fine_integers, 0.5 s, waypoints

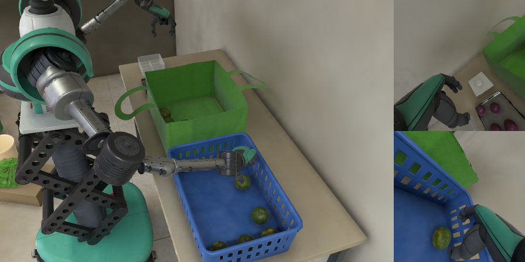R 542 -326 89, 34 3 -94, 50 84 20, 69, tips 15 5 124, 24 89 126, 6 89 126, -10 40 66, -22 39 60. L 446 388 268, -1 0 -100, -100 1 1, 57, tips 15 -11 124, 24 -82 126, 6 -83 125, -10 -41 66, -21 -40 59. Base. Camera 146 -1065 990, 22 72 -66, 95 -30 0
54250,-32588,8907,7765,26993,1731,6873,1527,522,12448,2351,8893,12581,614,8896,12555,-957,4011,6590,-2156,3890,5977,44561,38842,26802,22002,-22245,-109,5662,1503,-1093,12430,2373,-8230,12560,580,-8281,12536,-960,-4061,6566,-2085,-3955,5921,0,0,0

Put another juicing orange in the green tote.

54498,-32422,3039,7761,26994,1728,6905,1528,494,12447,2348,8859,12580,610,8862,12556,-958,4015,6570,-2141,3890,5980,44588,38840,26808,22001,-22243,-111,5688,1516,-1060,12431,2376,-8232,12560,582,-8292,12534,-965,-4074,6558,-2062,-3956,5915,-1,-11,-4
